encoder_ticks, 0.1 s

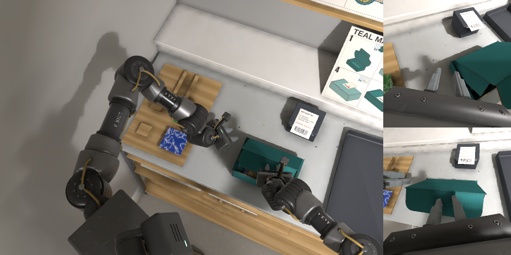R joints 85 19 -104 108 -44 -39 -54, 570 -5 185, 54 40 -74, 60 -80 0, 24. L joints 94 33 -126 113 -34 -43 -43, 586 196 143, 62 -14 -77, -29 -95 -6, 30. Torso joints 872. Base. Camera 69 -204 1574, 27 34 -90, 70 -71 -5
3019,2269,870,3272,1551,1608,1437,24,3116,2423,618,3329,1661,1555,1554,30,872,0,0,2048

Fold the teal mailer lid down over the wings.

2999,2278,860,3280,1573,1590,1418,24,3096,2416,664,3207,1701,1690,1373,30,873,0,0,2048
